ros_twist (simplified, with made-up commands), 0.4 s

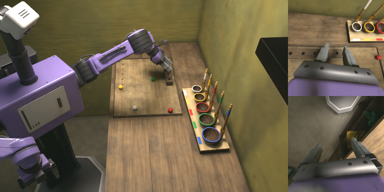R 355 -161 182, 0 0 -100, 0 100 0, 94. L 156 730 127, 54 46 -71, 65 -76 0, 46. Base. Camera 930 -194 1058, -52 49 -70, 68 73 0

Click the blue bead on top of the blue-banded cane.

right_twist: {linear: {x: 0.000, y: 0.000, z: 0.000}, angular: {x: 0.00, y: 0.00, z: 0.00}}
right_gripper: {position: 0.094}
left_twist: {linear: {x: -0.273, y: -0.066, z: -0.024}, angular: {x: -0.11, y: 0.11, z: 0.54}}
left_gripper: {position: 0.046}
cmd_vel: {linear: {x: 0.000, y: 0.000}, angular: {z: 0.000}}
